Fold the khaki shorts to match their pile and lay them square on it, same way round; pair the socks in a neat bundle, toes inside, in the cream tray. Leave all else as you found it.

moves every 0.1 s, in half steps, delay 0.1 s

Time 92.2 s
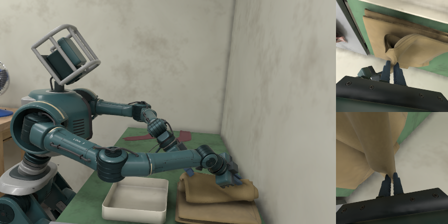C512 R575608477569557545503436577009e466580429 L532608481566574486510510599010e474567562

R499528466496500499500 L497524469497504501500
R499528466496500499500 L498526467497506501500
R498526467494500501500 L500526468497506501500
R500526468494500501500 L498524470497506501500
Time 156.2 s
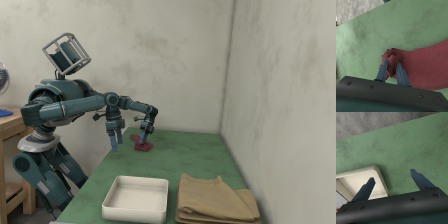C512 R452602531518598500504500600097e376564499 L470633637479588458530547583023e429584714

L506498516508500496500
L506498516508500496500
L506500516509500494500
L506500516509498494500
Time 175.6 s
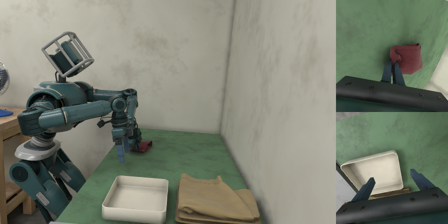C512 R464602504518598500504500600097e388564472 L467635617519582553528443577009e447563657

L501500498487500506510
L501500498487500506500
L499500497484500506500
L498500499481500507500
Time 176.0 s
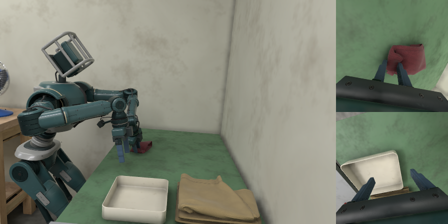C512 R464602504518598500504500600097e388564472 L467635616516588545530452583028e447564662

L499500497478500507500
L499500497477500509500
L498500496474500509503
L498502496472500510500
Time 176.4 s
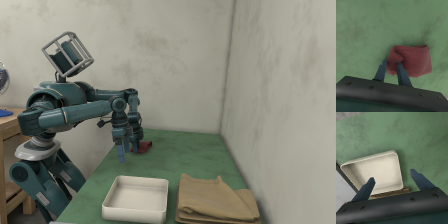C512 R464602504518598500504500600097e388564472 L466635616510595528533470590028e446565673

L499500494472500510500
L499500497482500505500
L500500500494500501500
hold
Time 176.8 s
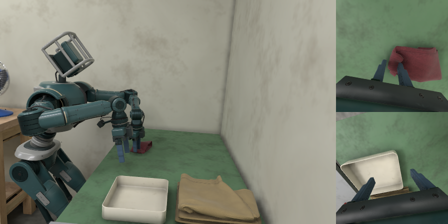C512 R464602504518598500504500600097e388564472 L466635615505599513534486593031e445567680

hold
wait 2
L499502494496500502500
L497504491493500503500
L495504489493500503500
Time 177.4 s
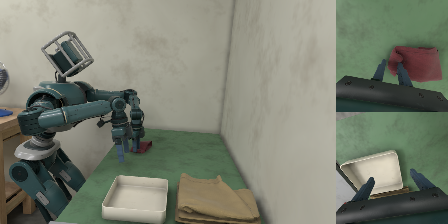C512 R464602504518598500504500600097e388564472 L466635615504599512534488593031e445568680

L495504489493500503500
L496504488493500503500e500498500
L496502488493500503500
L494502487493500503500
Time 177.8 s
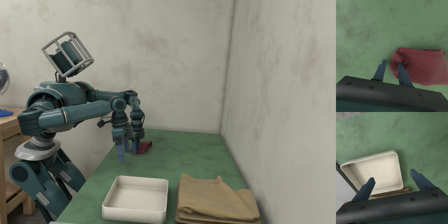C512 R464602504518598500504500600097e388563472 L465636612502600506534494594031e445568680

L494504487
L496504485494500501500
L496504485494500501500
L494504487496500502500
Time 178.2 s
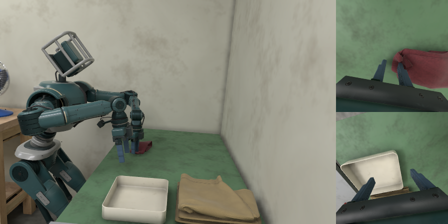C512 R464602504518598500504500600097e388564472 L464637609500600502535498594031e445570680

L494502484
L495500482
L494500484
L494502484
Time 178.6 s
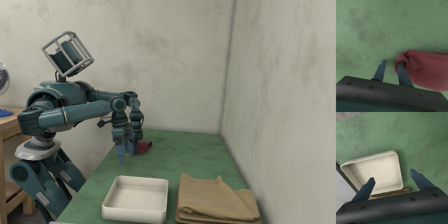C512 R464602504518598500504500600097e388563472 L462637605500600501535500594031e445570677

L494502484
L495500482
L495500482
L494502484
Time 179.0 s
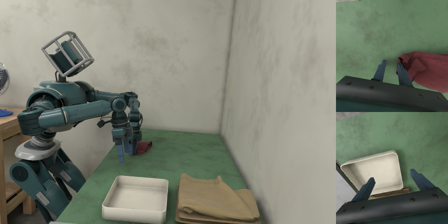C512 R464602504518598500504500600097e388563472 L461637602500600501535500594031e446571674

L494500484
L492498483
L492496483
L496494485
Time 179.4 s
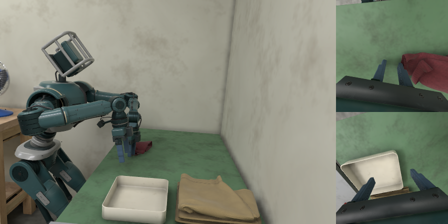C512 R464602504518598500504500600097e388563472 L460637598500600501535500594031e447571670

L496492488
L497486493
L498482496
L499476497
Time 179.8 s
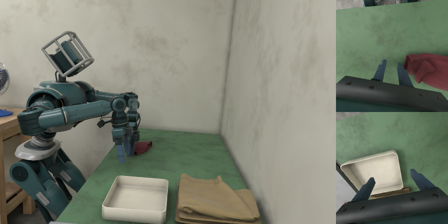C512 R464602504518598500504500600097e388563472 L459635596500600501535500594031e447570669

L499470497
L498462499
L500462500e499476502
L502476501e500484500
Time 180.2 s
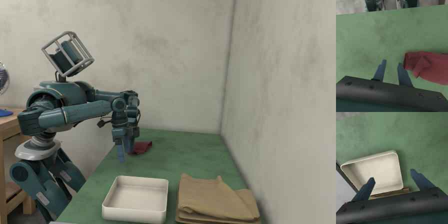C512 R464602504518598500504500600097e388564472 L459628595500600500535500594031e447566669

Le500496500
hold
hold
L507500519494498501500
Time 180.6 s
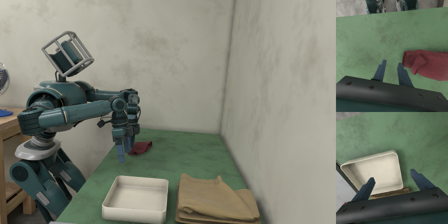C512 R464602504518598500504500600097e388563472 L459626596500600501535500594031e447565669

L513500538492498502500
L516500544491500503500
L515500542491500503500
L515500539491500503500
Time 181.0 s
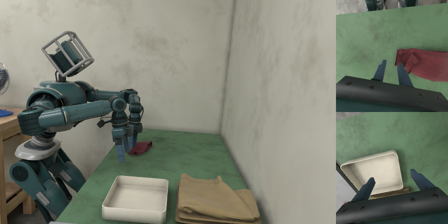C512 R464602504518598500504500600097e388563472 L462626603498600494534506594031e445567678

L514500541491500503500
L515500539492500502500e484500545
L513500538492500502500
L515504539491500503500
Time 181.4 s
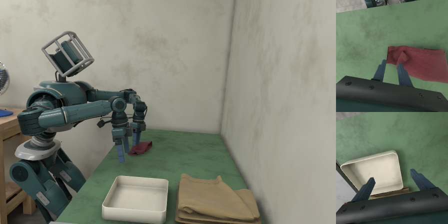C512 R464602504518598500504500600097e388564472 L465626612496599488534513593031e442568688

L517510540489500505500
L514516536492500504500
L511518527493500503500
L506520513
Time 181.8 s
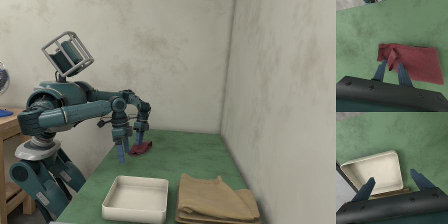C512 R464602504518598500504500600097e388564472 L468629620493598480533521592031e438571698

L502522504
L500522500
L499520497
L497514493
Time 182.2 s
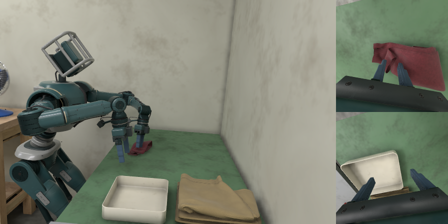C512 R464602504518598500504500600097e388564472 L468633621493598480533521592031e437574698

L497512491
L494510487
L494508484
L493506481
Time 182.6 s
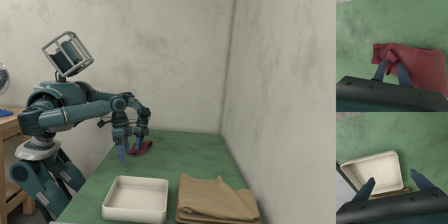C512 R464602504518598500504500600097e388564472 L467636618493598480533521592031e438575696

L493506481
L494504484
L494502484
L495502482
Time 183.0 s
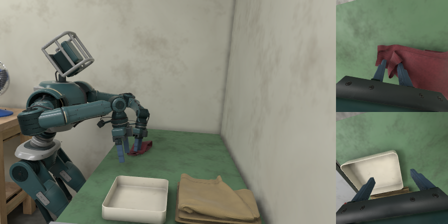C512 R464602504518598500504500600097e388564472 L466636614493598480533521592031e440576693

L494502484
L494502484503500499500e508492484
L494500484504500498500
L496498485504500498500
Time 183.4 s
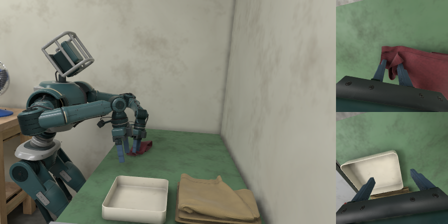C512 R464602504518598500504500600097e388564472 L465637611493598481533520592031e441575691

L496500485
L494502484504500498500
L492500483506500499500
L493500481506500499500
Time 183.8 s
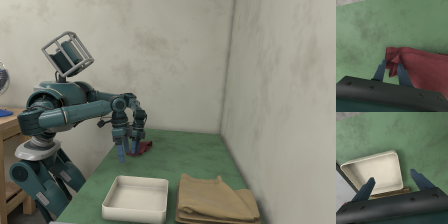C512 R464602504518598500504500600097e388564472 L463637607495599485533516593031e443574686

L495500482506500499500
L494500484507500497500
L494500484507500497500
L494496484507500497500
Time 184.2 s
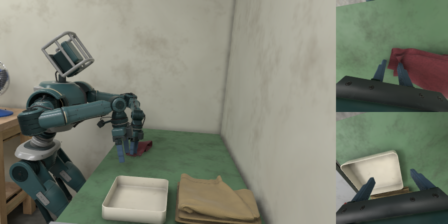C512 R464602504518598500504500600097e388564472 L462637603496599490534511594031e444573681

L494494487507500497500
L495490489507500497500
L498486492506500499500
L499482497506500499500
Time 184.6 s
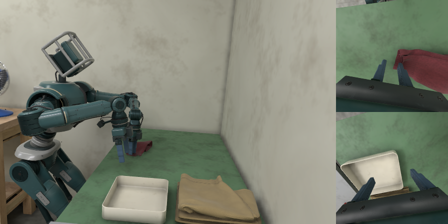C512 R464602504518598500504500600097e388564472 L461635601498600494534506594031e446571676

L500480500504500498500
L500476500504500498500
L501472503506500499500
L501468506
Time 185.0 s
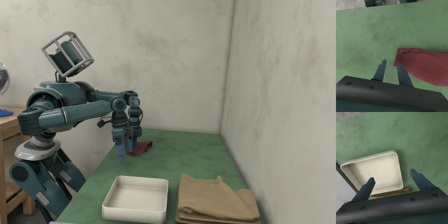C512 R464602504518598500504500600097e388564472 L461629601499600498534502594031e446568675

L503466507503500499500
L501480506
L501494503
hold
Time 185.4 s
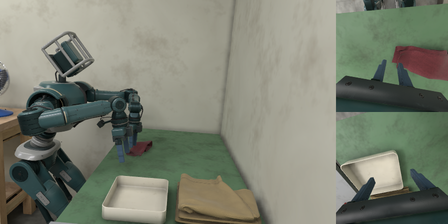C512 R464602504518598500504500600097e388564472 L461625602500600499534501594031e446566676

hold
R499500504500500500513 L501492503501500498527
R501500510 L501484506
R502500516 L501480510501498498500e497478508
R501500520499502502500 L500482514e497482512
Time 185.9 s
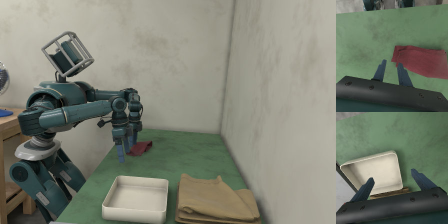C512 R464602505518598500504500600106e388564472 L461623603500600500534500594031e446565676

R501500527 L501482517502496501500
R501500534 L502482523502494501500
R502502544501500503500 L502482533500494500500
R500500553501502503500 L501482542500494500500
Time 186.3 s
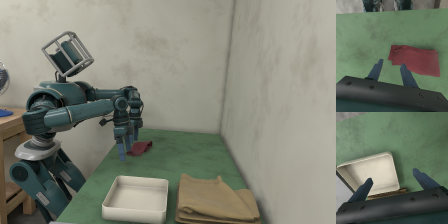C512 R464602512517599499505500600110e393563474 L462618607501600501530499595057e444561681

R503502564501502503500 L501482549500494500500
R504504573501502503500 L500482553500492500500
R504504580501502503500 L503484557500492500500
R504504587501502503500 L502486562500492500500
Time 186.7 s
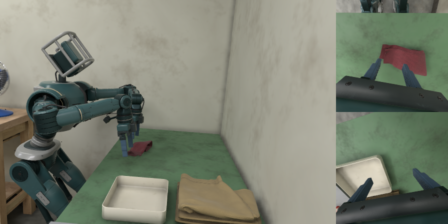C512 R465603526515599499506500600110e403562478 L462615618501600500525500597058e440560692

R503504589501504506500e561486541 L502488562500490500500
R503504589 L502490562502490501500
R504502587501502503500 L500492560502490501500e469492549
R504504587502502504500 L499492562500490500500
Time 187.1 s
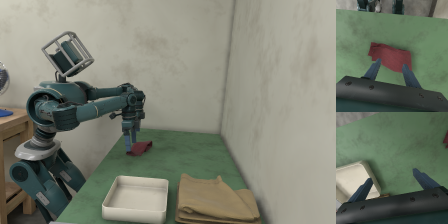C512 R466604546512599499509500600110e417560488 L463612632501600500518500598058e434559703

R504506584502502504500 L500494565500490500500
R504506584501502503500 L501494570500490500500
R504506587501502503500 L499494574500488500500
R505508590501504503500 L499496574502488501500
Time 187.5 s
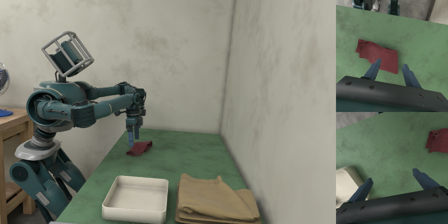C512 R467605564509600499510500599110e429560501 L463610646501600500510500599058e426560714

R505510593501504503500 L499496574502488501500
R506512595502502504500 L499496574500488500500
R504512594502502504500 L497496573500490500500e450496539
R504512594501502503500 L497496570500490500500e456498530
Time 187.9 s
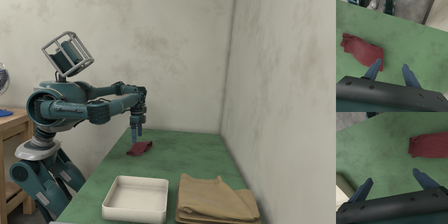C512 R468607585506600499513500599110e438560518 L462610663500600500501500600058e415560723

R504514592501502503500 L498496564500488500500
R505514590501502503500 L499498559502490501500
R505514585501502503500 L498498554502492501500
R503516579501504503500 L496498545500492500500
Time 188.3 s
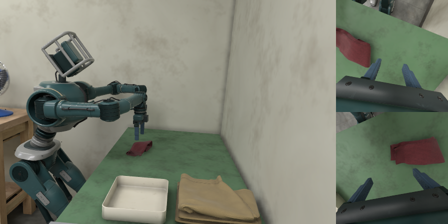C512 R470610605503600499515501599110e443561537 L462609677500600500494500600058e407561729

R503516572 L498498539500492500500
R504514565502502501500 L497498537500494500500
R504514558 L498500535501494498500
R503516553502502501500 L497500534501494498500
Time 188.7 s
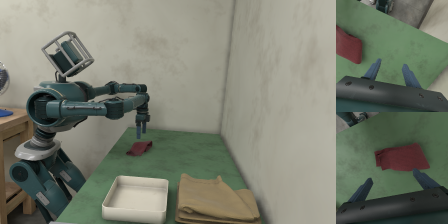C512 R470613620501600499517501599110e444563552 L461608685500600500488500599058e402562731

R504518548 L496498531500494500500
R503518545 L498498532500494500500
R501518542502500501500 L498500528500494500500
R501518534 L497500527
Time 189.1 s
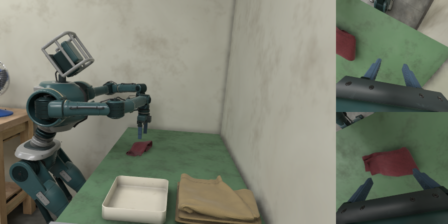C512 R471617630501600500518500598110e443565560 L461608692501600500484500599058e398563733

R501518527500502500500 L498500525502496501500
R501516520 L497500522502496501500
R502514516 L498500518500496500500
R501512510 L497498515500496500500
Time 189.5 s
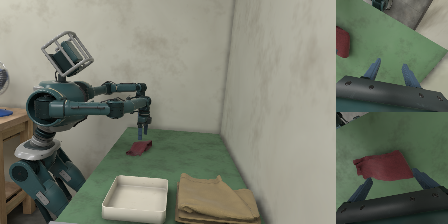C512 R471621636500600500519500598110e441567568 L460608698500600501481499598058e395564734

R500512507 L497500512
R499512504 L498500511500498500500
L498500506
hold
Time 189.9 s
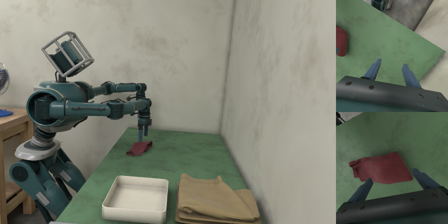C512 R471623638500600500519500598110e440568569 L459608700500600501479499598058e394564735

hold
R500506500
R500510500
R500514500
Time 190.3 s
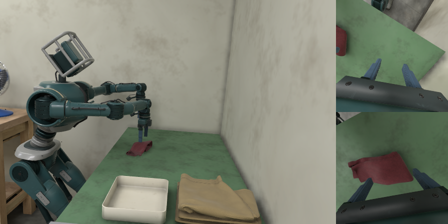C512 R471624638500600500519500598110e440568569 L459608700500600500479500598058e394564735

R499518502
R497520501
R498520499
R500520500
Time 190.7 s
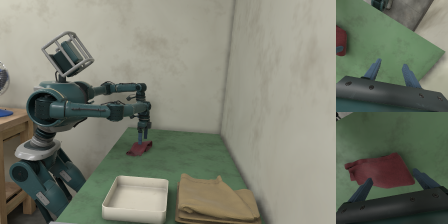C512 R471628638500600500519500598110e440571569 L459608700500600501479500598058e394564735

R499522502
R497522501
R498520499
R498518499
